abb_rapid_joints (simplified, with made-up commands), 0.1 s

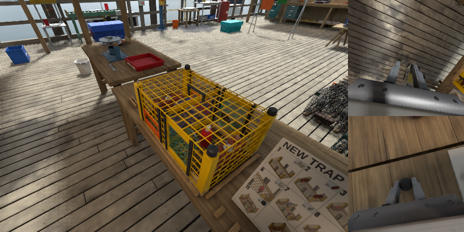R joints 44 78 -113 47 -73 52 129, 100 -717 759, -46 -18 -87, -36 93 -1, 30. L joints 100 97 -85 125 -83 102 59, 290 400 1069, 0 0 -100, 50 -87 0, 32. Torso joints 462. Base. Head -13 40. Camera 123 -20 1345, 75 -17 -64, -23 -97 0
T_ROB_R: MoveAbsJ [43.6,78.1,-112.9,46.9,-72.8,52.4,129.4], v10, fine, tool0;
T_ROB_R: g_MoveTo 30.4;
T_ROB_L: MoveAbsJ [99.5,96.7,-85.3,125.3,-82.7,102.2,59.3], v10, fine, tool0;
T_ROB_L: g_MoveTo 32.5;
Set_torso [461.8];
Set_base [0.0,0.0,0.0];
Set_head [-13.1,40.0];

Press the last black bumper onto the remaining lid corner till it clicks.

T_ROB_R: MoveAbsJ [47.9,83.0,-112.1,53.0,-78.2,55.2,131.7], v300, fine, tool0;
T_ROB_R: g_MoveTo 20.4;
Set_base [0.1,0.1,0.0];
Set_head [-13.0,40.0];
